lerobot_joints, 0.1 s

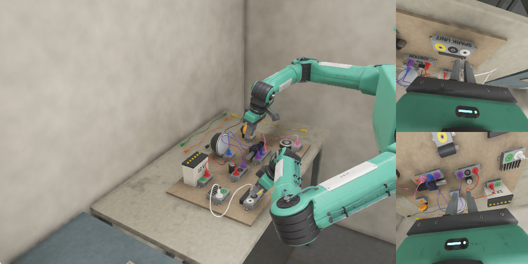R joints 86 34 -86 106 -108 93 -88, 603 -134 1062, 25 -9 -96, 36 93 0, 22. L joints 73 37 -99 121 33 -73 81, 546 82 934, 55 -14 -82, 24 97 -1, 11. Torso joints 712. Base. Camera 395 1131 1740, 29 -84 -46, -95 -30 -6
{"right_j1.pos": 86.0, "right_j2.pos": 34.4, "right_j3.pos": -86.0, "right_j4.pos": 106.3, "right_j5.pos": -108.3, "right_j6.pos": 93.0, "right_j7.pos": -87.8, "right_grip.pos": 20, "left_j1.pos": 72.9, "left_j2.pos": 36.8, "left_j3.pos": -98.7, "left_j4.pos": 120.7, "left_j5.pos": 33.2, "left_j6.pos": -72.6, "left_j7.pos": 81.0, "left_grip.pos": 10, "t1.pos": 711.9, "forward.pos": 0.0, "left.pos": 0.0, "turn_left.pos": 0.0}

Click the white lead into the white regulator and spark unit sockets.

{"right_j1.pos": 86.0, "right_j2.pos": 34.4, "right_j3.pos": -86.0, "right_j4.pos": 106.3, "right_j5.pos": -108.3, "right_j6.pos": 93.0, "right_j7.pos": -87.9, "right_grip.pos": 20, "left_j1.pos": 72.8, "left_j2.pos": 36.8, "left_j3.pos": -98.7, "left_j4.pos": 120.5, "left_j5.pos": 33.2, "left_j6.pos": -72.4, "left_j7.pos": 80.9, "left_grip.pos": 0, "t1.pos": 711.9, "forward.pos": 0.1, "left.pos": -0.1, "turn_left.pos": 0.0}
